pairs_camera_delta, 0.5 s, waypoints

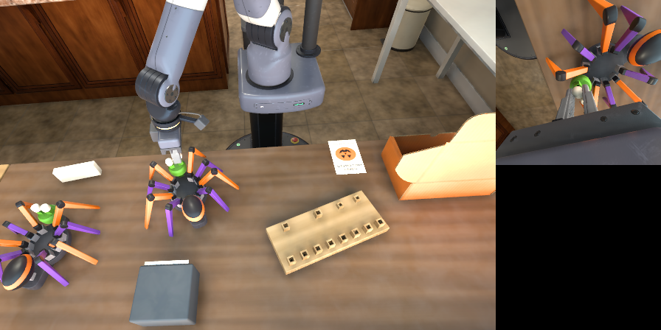R -191 -26 757, -2 60 80, 16 79 -59, 17. Base. Camera 687, -7 -59 -80

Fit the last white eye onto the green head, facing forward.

position x=+1 y=+6 z=+8 rotation rx=+0.0 ry=+0.1 rz=+0.0 grip=-17
